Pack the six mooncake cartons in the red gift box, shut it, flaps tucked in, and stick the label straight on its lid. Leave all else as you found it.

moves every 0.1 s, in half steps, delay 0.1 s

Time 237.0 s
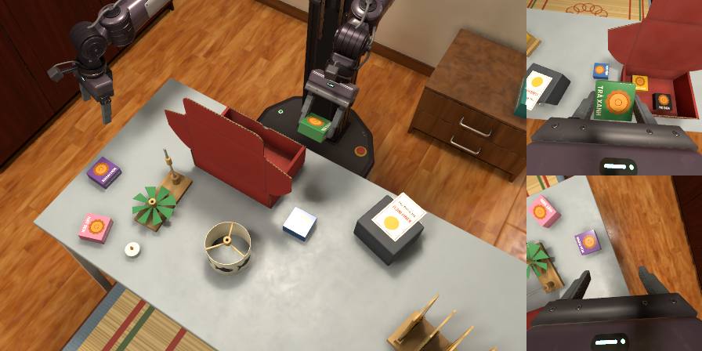C560 R389765448483597484432500573089e460703523 L528751426467577445414500551063e597696530

B504457557
B502465546
B501475534
B501485520
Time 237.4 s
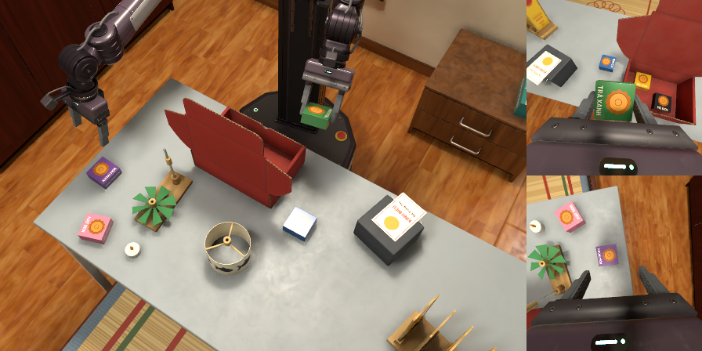C560 R389765431486597481420500560089e446703517 L530751434478577440406500535063e579696549

hold
hold
hold
hold
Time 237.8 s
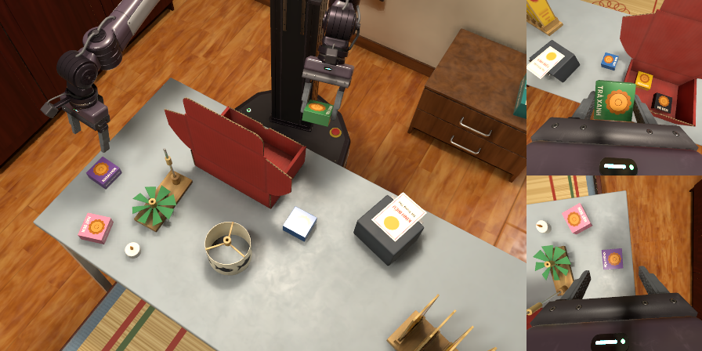C560 R390765427486597481418500557089e443703516 L531752435480577439405500531063e575696552

hold
hold
R501506503e499506497 L501506503e499510497
R504520502e499522497 L504522502e499524497
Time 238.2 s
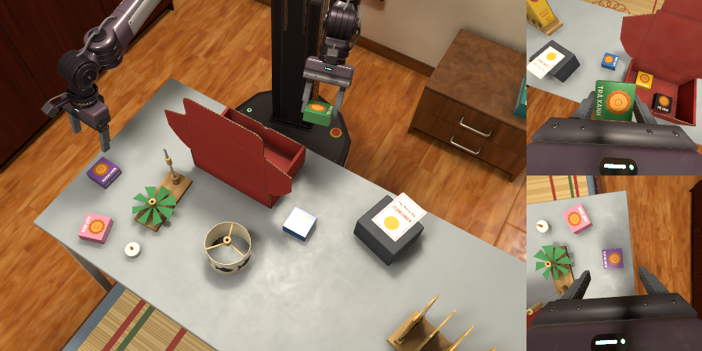C560 R390765428486597481418500557089e443703516 L530752435480577439405500531063e575696552

R504536502e499534497 L504538502e499538497
R502546501e497538496 L502546501e499544497
R502548501e498538495 L502548501e498544495
R501542503e499538497 L502542501e499542497
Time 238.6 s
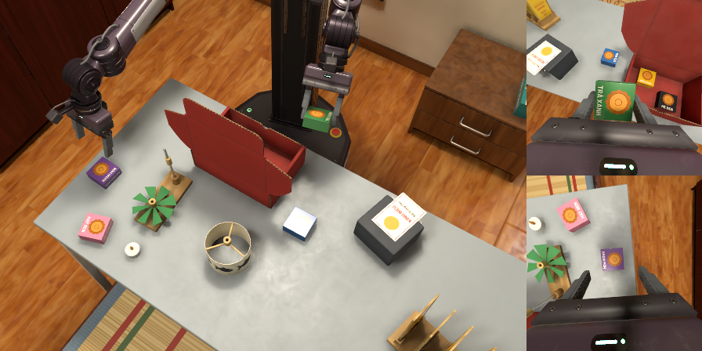C560 R390774428486597481418500557089e443712516 L531761436480577439405500531063e575705552

R501530503e499538497 L501532503e499540497
R501516503e498532499 L501516503e500534500
hold
hold
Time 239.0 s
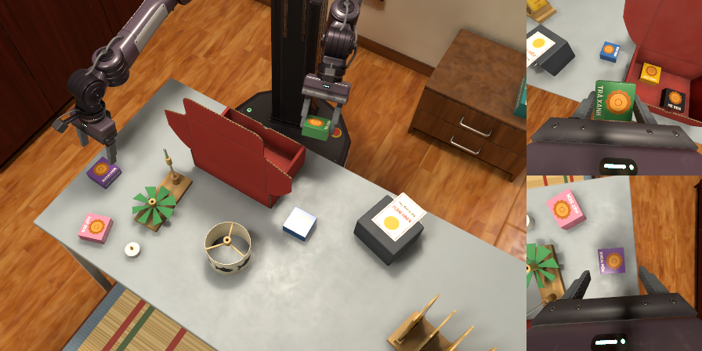C560 R390780428486597481418500557089e443718516 L531767435480577439405500531063e575711552

hold
hold
L499500502
L484502501504504497500
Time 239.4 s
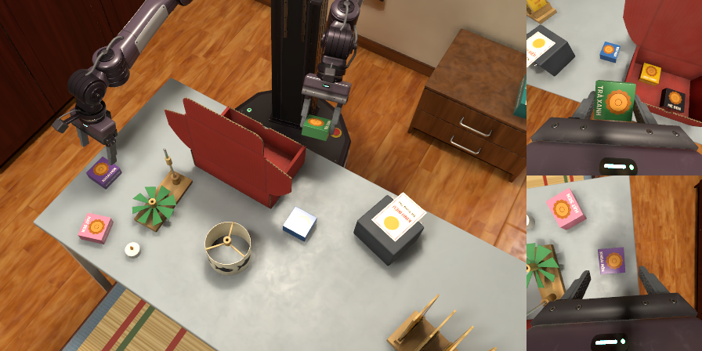C560 R390780428486597481418500557089e443718516 L531767436480577439405500531063e575711552

L464506500509508496500
L439508496514514494500
L420508491520518492500
L411510485523520489500
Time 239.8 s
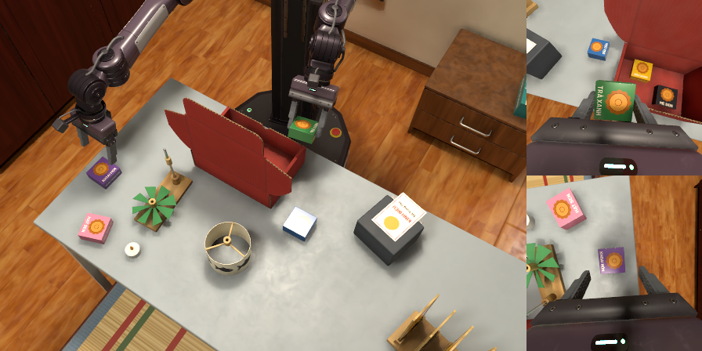C560 R390780428486597481418500557089e443718516 L520768435478582447408501539063e573715546

L412518483523520489500
L427532486521518488500
L445546490521514488500
L469560495521508490500
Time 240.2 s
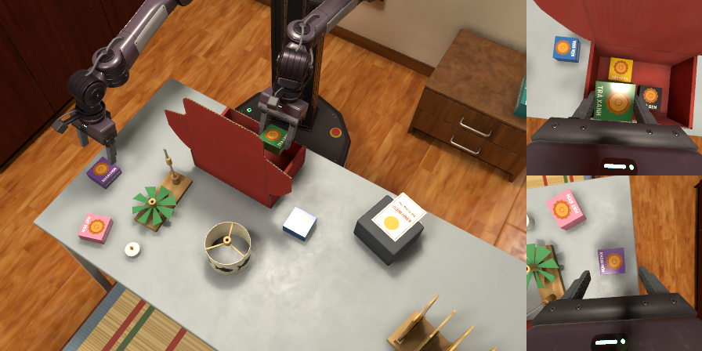C560 R390780427486597481418500557089e443718516 L502775431480592465414501552063e566724525

L487568500521504490500
L498572504515502492500
L503568504510500494500
L503556504
